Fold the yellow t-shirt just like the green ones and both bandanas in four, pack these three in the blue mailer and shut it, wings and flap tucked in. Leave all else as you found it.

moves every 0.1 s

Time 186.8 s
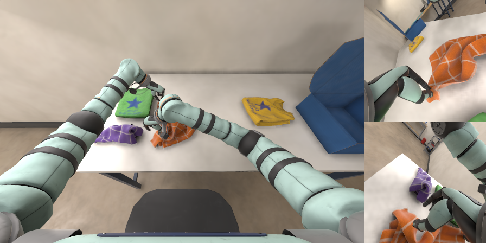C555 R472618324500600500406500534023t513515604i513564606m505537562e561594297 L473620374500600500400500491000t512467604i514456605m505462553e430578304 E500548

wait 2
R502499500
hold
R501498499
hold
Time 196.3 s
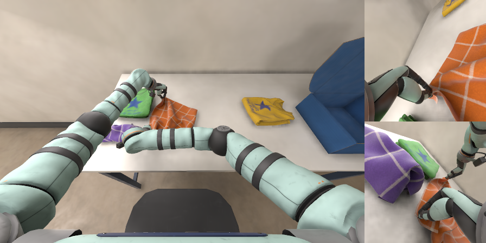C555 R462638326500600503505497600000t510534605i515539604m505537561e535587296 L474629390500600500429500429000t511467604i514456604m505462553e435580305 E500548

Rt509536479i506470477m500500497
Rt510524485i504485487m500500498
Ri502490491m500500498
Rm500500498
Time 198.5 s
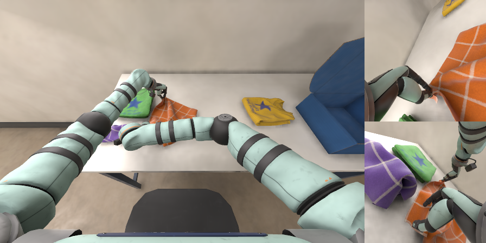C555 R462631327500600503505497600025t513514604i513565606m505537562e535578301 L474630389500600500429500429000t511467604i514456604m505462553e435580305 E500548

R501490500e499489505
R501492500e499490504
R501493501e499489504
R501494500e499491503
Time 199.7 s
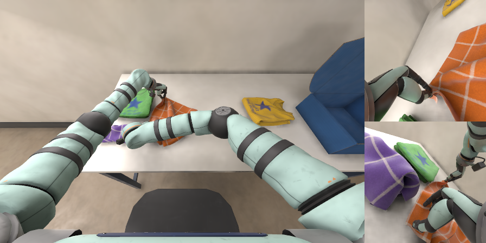C555 R461636329500600502501498600025t513514604i513565606m505537562e533572303 L474630389500600500429500429000t511467604i514456604m505462553e435580304 E500548

R501514502499498501500
R501507501
R502504500500499500500
hold
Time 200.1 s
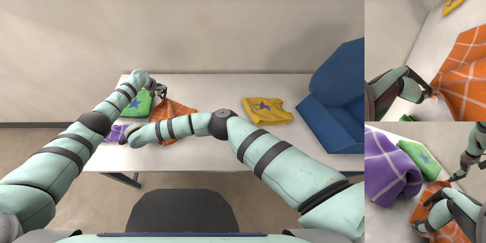C555 R461638330500600501499499600025t513513604i512565606m505537562e533573303 L474630390500600500429500429000t511467604i514456604m505462553e435580305 E500548

R501504500i500500499
Rt500502501i500497500
Rt500505501i500495500
Rt500505500
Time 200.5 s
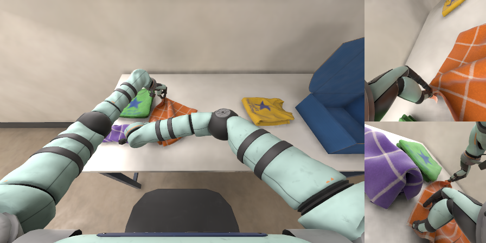C555 R461638330500600501499499600024t512513605i512563605m505537562e533573303 L474630390500600500429500429000t511467604i514456604m505462553e435580305 E500548

Ri500494500
Rt500506500
Rt501506499i501494499
Rt501514498i502486497m500500498
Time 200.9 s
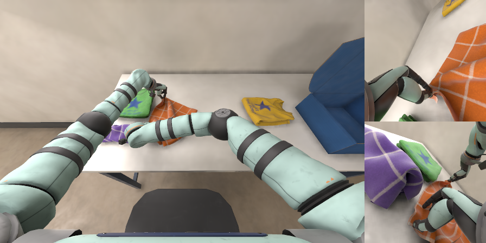C555 R461638330500600501499499600020t512515604i513558605m505537562e534573303 L474630390500600500429500429000t511467604i514456604m505462553e435580305 E500548

Rt502521495i503481494m500500497
Rt502520496i502485495
Rt501497502i499510503m500500502
Rt500489504m500500502
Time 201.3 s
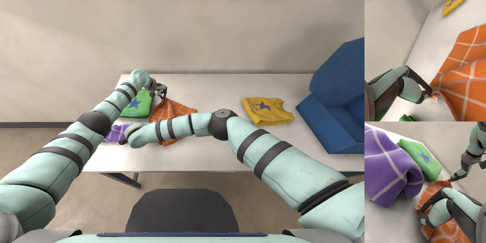C555 R461639330500600501499499600000t513530602i514548603m505537561e534573302 L474630389500600500429500429000t511467604i514456604m505462553e435580305 E500548

Rt500486504i498515504m500500502
Rt499487503i498513502m500500501
Rt499487502i498511501
R501499500t500488502i499509501
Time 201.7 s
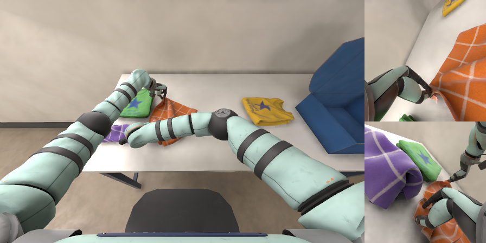C555 R461638331500600501499499600013t513523604i512561605m505537562e534573303 L474630389500600500429500429000t511467604i514456604m505462553e435580305 E500548

Rt500488502
Ri500499500
Rt500494500i500495500
Rt500496499i500494499
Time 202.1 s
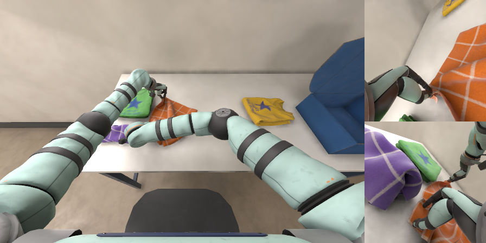C555 R461638330500600501499499600021t512515606i512561606m505537562e534573302 L474630389500600500429500429000t511467604i514456604m505462553e435580305 E500548

Rt500498499
Rt501500500
Rt501501500
Rt501502500
Rt501503500
Rt501504500
Rt501505500
hold
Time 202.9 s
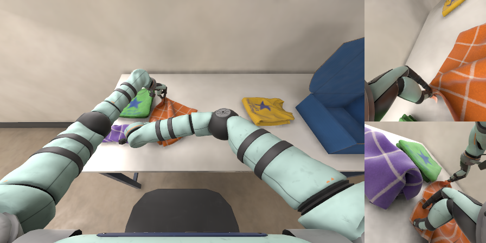C555 R461638330500600501499499600017t513518605i512558605m505537562e534573303 L474630389500600500429500429000t511467604i514457604m505462553e435580305 E500548

Rt501505499
R501500499
hold
Rt500502500
hold
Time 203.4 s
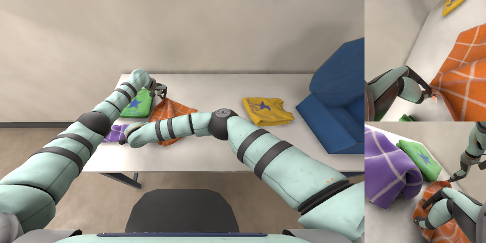C555 R461638330500600501499499600013t513522604i512558605m505537562e534573302 L474630389500600500429500429000t511467604i514457604m505462553e435580305 E500548

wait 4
Rt499500500
hold
hold
R501501499t500504500i501496500
R501503498
R501504498i500496500
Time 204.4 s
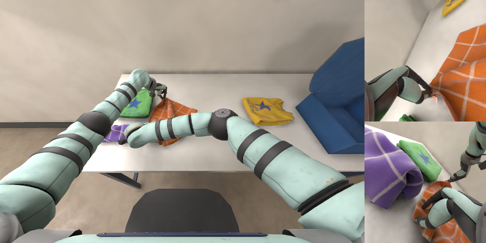C555 R461638330500600501499499600010t513523604i513556605m505537562e533573303 L474630389500600500429500429000t511467604i514457604m505462553e435580305 E500548

Rt500504500i500496500
Ri500496500
Rt500504500i500496500
Rt500499500i500495500
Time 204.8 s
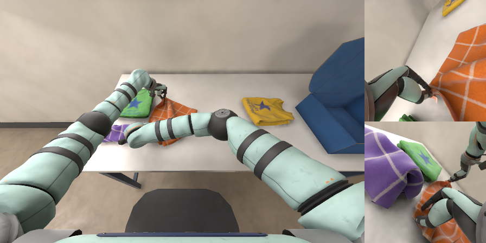C555 R461638330500600501499499600007t512524605i513552605m505537562e533573303 L474630390500600500429500429000t511467604i514457604m505462553e435580305 E500548

Ri501495500
R502504500i501495500
Ri501495500
Ri500495500
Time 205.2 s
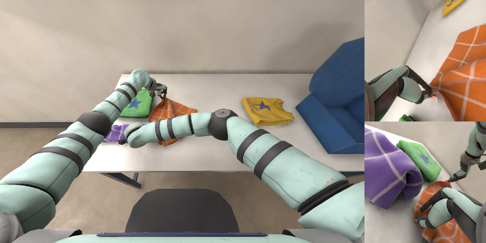C555 R461638330500600501499499600007t513522604i514548606m505537562e533573303 L474630390500600500429500429000t511467604i514457604m505462553e435580305 E500548

Rt500501500i500494499
Rt501507499i501493498
Rt502516496i503486494m500500498
Rt503522492i504481490m500500497
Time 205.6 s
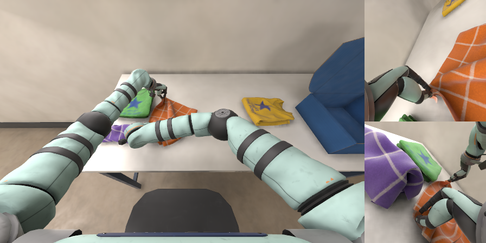C555 R461638330500600501499499600000t513527604i515539604m505537562e533573303 L474630390500600500429500429000t511467604i514457604m505462553e435580305 E500548

Rt502520493
Rm500500497
hold
Ri503484491m500500497
hold
Rt502519493m500500497
hold
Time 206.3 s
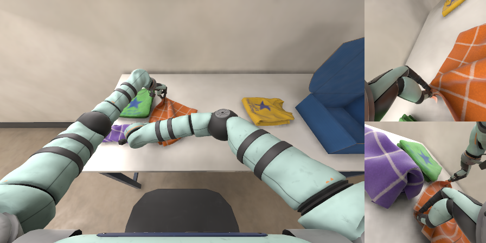C555 R461638330500600501499499600000t512529603i515539604m505537555e533573303 L474630390500600500429500429000t511467604i514457604m505462553e435580305 E500548

Ri503483491m500500498
Rm500501498
hold
R502502500
R502497499t502520493 L501497499
R502489499500499500500 L501494499
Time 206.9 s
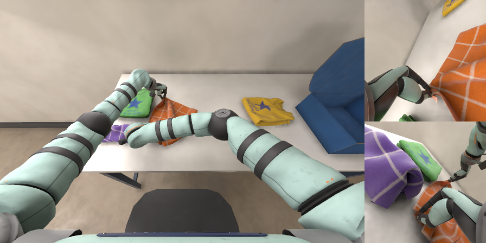C555 R461638330500600501499499600000t512529604i515539604m505538553e534573303 L474629389500600500429500429000t511467604i514457604m505462553e435580305 E500548

R503479498500498500500i504482490 L502491498
R504473497500498500500t503520492 L502489497
R505470496500498500500 L502486497
R506468497500497500500 L502484497
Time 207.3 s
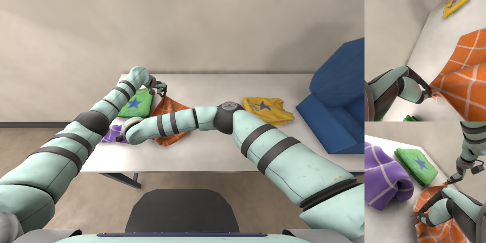C555 R462628329500600501496499600000t512530604i515539604m505538553e537568306 L475625389499600500429500429000t511467604i514457604m505462553e434579305 E500548

R508470498500495500500e512481509 L503482497500501500500
R509471498499493500500e515481509 L503480498
R512471497499492499500 L503479498500501500500
R515471497500492500500 L504478497500501500500
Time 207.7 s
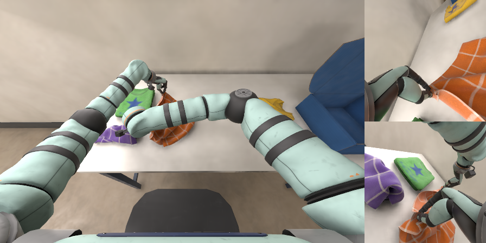C555 R466615329500600500486500599000t512530604i515539604m505538553e544561310 L476618389500600500428500430000t511467604i514457604m505462553e432577305 E500548

R519472497500492500500 L504475497500501500500
R521472497500492500500 L504473497500502500500
R523474497500492499500 L504472497
R525475498499492499500 L504471497500501500500
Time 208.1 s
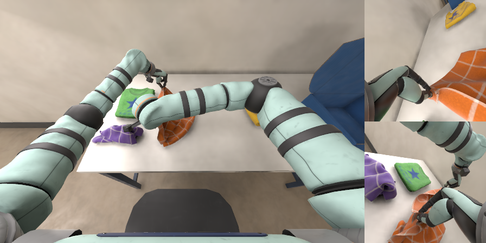C555 R474605328499600501475499597000t512530604i515539604m505538553e556554313 L477608388500600501427500432000t511467604i514457604m505462553e431573307 E500548

R525477498499493500500 L504471497500501500500
R523480498500493500500 L504473497500501500500
R520485498500494499500 L504477497500501500500
R515489498500496499500 L502483497
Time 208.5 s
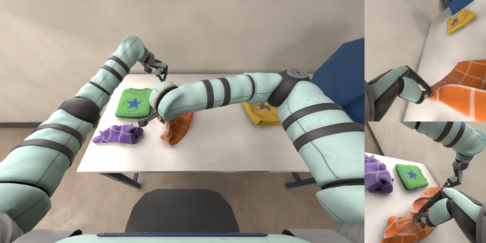C555 R485595327499600501464499593000t512530604i515539604m505538553e568550313 L478596388499600501426500433000t511467604i514457604m505462553e430568308 E500548

R508494499 L501490498
R503497499499500500500 L500496499
hold
hold
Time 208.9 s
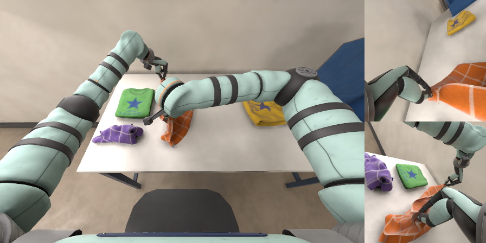C555 R487594327500600500462500593000t512530604i515539604m505538553e571549313 L478594388500600500426500433000t511467604i514457604m505462553e431567309 E500548

hold
hold
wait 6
R504493499500498500500 L501493498
R509488499500497500500 L501487498
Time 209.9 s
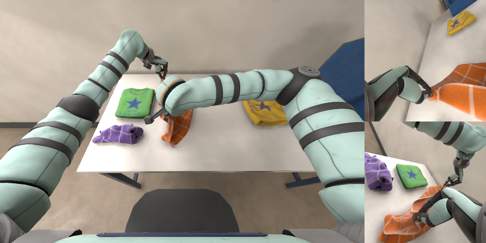C555 R488593327500600500461500592000t512530604i515539604m505538553e572548313 L479593387500600500426500433000t511467604i514457604m505462553e431566309 E500548

R515483498500496500500 L501482497
R519480498500495500500 L502479495
R521477499500494500500 L502477494
R523475499500493500500 L503475492
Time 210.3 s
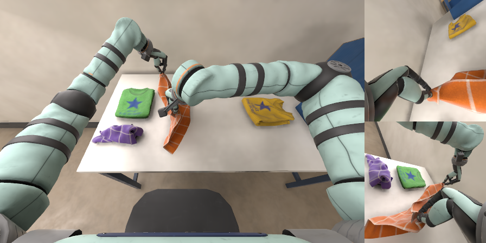C555 R496584327499600500453499588000t512530604i515539604m505538553e581544311 L479583386500600501426500433000t511467604i514457604m505462553e430563309 E500548

R524475499500492500500 L504475491
R525476499500493500500 L504476490
R525477499500493499500 L504477489
R526478498500493499500 L505477488
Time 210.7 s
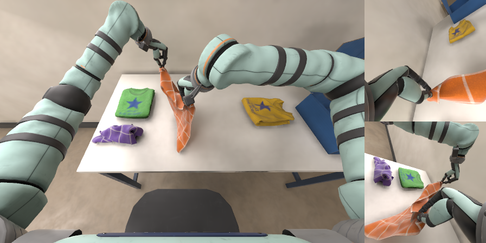C555 R507573327500600501443499582000t512530604i515539604m505538553e593540306 L481573382499600501426500433000t511467604i514457604m505462553e428559310 E500548

R526479498499493500500 L505478487
R526480499499493500500 L505480486
R526481499500493500500 L506481486
R527482499500493500500e522501484 L506481486
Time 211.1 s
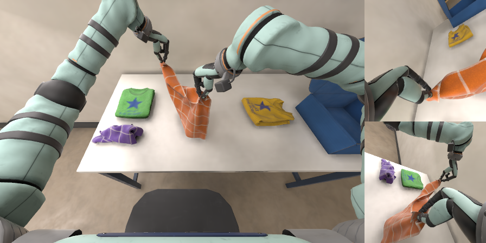C555 R518566327499600501436499577000t512530604i515539604m505538553e605537299 L483566377499600501426500433000t511467604i514457604m505462553e427555310 E500548

R528482498500493499500 L507481484499499500500
R529482498500493499500 L508482482499498500500
R530482498499493500500 L510481479500498500500
R531482497499493500500 L511482477500498500500
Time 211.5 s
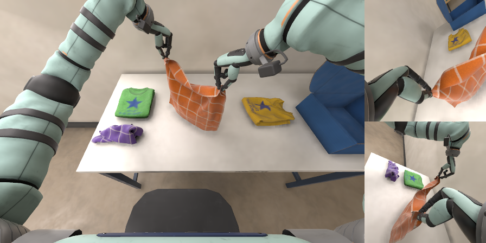C555 R531558326499600500428499569000t512530604i515539604m505538553e616536290 L487558369499600501428500431000t511467604i514457604m505462553e425551310 E500548

R532483497500493499500 L512483475500498500500
R532484497500493499500 L513484473500497500500
R532486498500493500500 L513486472499497500500
R531488498500493500500 L513487471499498500500
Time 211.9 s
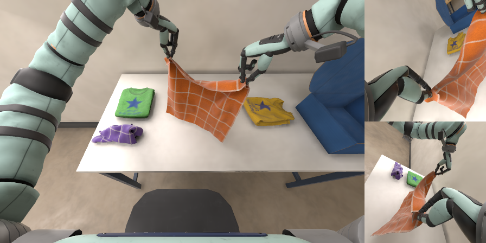C555 R547551326499600501420499560000t511530604i515539604m505538553e624534279 L494551357499600501431500427000t511467604i514457604m505462553e423547310 E500548

R529489498499493499500 L514489471499498499500
R526491498499494499500 L513491471499498499500
R524494498500495499500 L512493471499497500500
R522495499500496500500 L512494471500496500500
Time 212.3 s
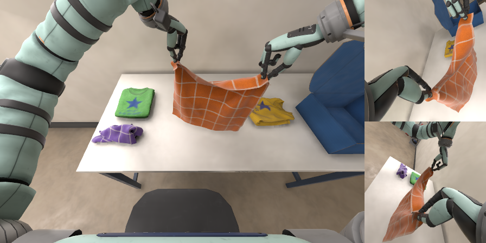C555 R559548325499600500415499552000t511530604i515539604m505538553e629533271 L500548344499600501435500424000t511467604i514457604m505462553e423541310 E500548

R521496500500497500500 L512496470500496500500
R519497500500497499500 L512496469499496500500
R516497500500497499500 L511497471499496500500e505489500
R514497500500498499500 L509498474500497500500e507493501
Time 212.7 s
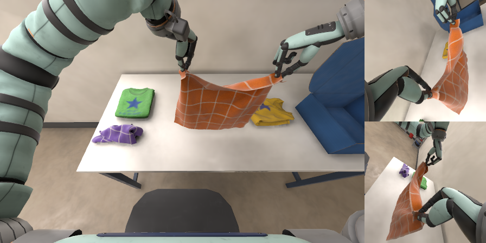C555 R567548326499600500412499548000t511530604i515539604m505538553e631533266 L505547332499600501439500420000t511467603i514457604m505462553e424535310 E500548

R510498499500498499500 L507497479500498500500e505491500
R506499499 L505498484499498500500
R503498499 L503498490
L500499496
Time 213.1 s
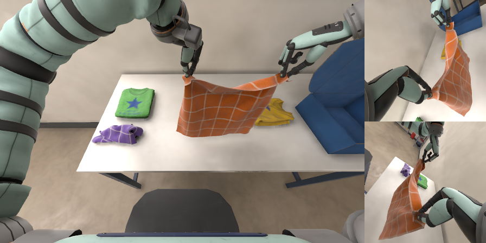C555 R570548326500600500412500547000t511530604i515539604m505538553e631533264 L508547327499600500441499419000t511467603i514457604m505462553e425532309 E500548

hold
hold
hold
R498498499
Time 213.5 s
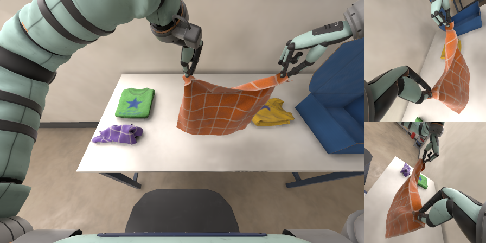C555 R570548326500600500412500547000t511530604i515539604m505538553e632533264 L508547327499600500441499419000t511467603i514457604m505462553e425532309 E500548

R497498498 L498499499
L497499499
hold
hold
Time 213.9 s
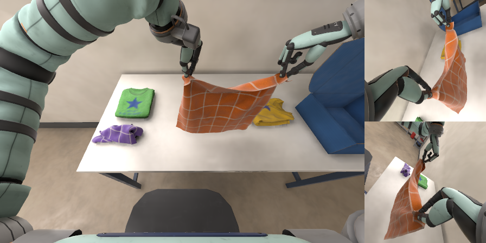C555 R570548326500600500412500547000t511530604i515539604m505538553e631533264 L507547327499600500441499419000t511467603i514457604m505462553e425532309 E500548

hold
hold
hold
hold
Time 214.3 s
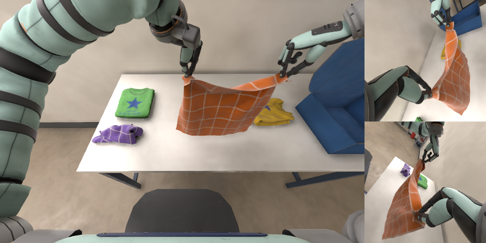C555 R570548326500600500412500547000t511530604i515539604m505538553e631533264 L507547327499600500441499419000t511467603i514457604m505462553e425532309 E500548

hold
hold
hold
hold
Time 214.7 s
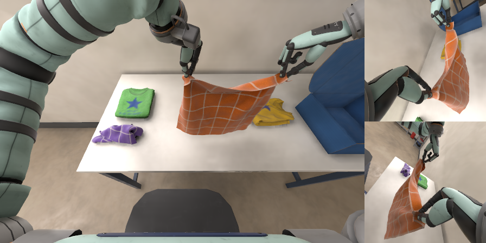C555 R570548326500600500412500547000t511530604i515539604m505538553e631533264 L507547327499600500441499419000t511467603i514457604m505462553e425532309 E500548

hold
hold
hold
hold
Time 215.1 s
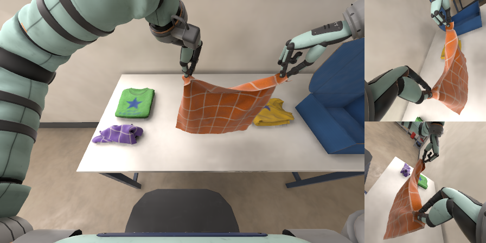C555 R570548326500600500412500547000t511530604i515539604m505538553e631533264 L507547327499600500441499419000t511467603i514457604m505462553e425532309 E500548

hold
hold
hold
hold
